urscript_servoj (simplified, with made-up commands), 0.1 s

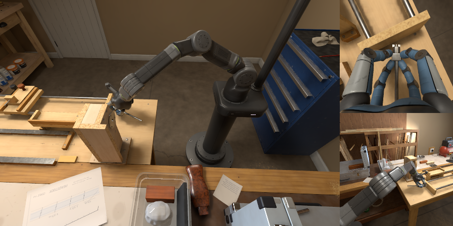R joints 91 55 50 66 106 -67 37, 227 -677 913, -22 -50 -84, -38 84 -40, 22, tips 0 -23 146, 21 2 145, 1 15 145, -15 -1 145. Camera 795 -387 1560, -65 -2 -76, -3 100 1
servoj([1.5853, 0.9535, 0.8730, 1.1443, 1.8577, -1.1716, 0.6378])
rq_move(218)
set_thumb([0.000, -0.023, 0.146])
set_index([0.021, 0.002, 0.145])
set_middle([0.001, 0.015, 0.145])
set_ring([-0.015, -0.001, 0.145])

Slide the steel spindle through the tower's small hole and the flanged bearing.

servoj([1.7014, 0.8802, 0.9356, 1.2673, 1.8892, -1.0264, 0.7077])
rq_move(244)
set_thumb([0.000, -0.007, 0.138])
set_index([0.003, -0.011, 0.135])
set_middle([-0.002, -0.003, 0.134])
set_ring([0.002, 0.004, 0.135])
